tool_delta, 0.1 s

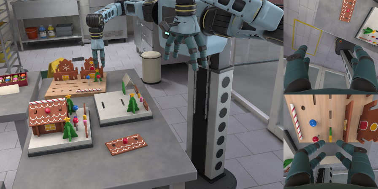R -237 447 1398, 0 100 0, -10 0 100, 27, tips 18 -22 130, 19 22 131, -19 21 131, -19 -21 131. L 119 262 824, 0 100 0, -56 0 83, 112, tips 19 66 131, 19 -66 131, -19 -66 131, -19 66 131. Base. Camera 563, -2 41 91, 100 4 0

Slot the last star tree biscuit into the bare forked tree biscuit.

R500500503500500500501t500499500i500501500m500500500r500501500 L500500500500500500500 B500500500
